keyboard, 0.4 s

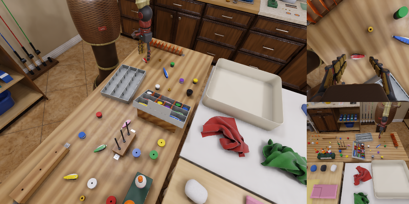R -31 650 894, -1 100 0, 54 1 -84, 81. Base. Camera 707, 4 81 59, 100 -5 0

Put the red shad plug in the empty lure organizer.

> f27
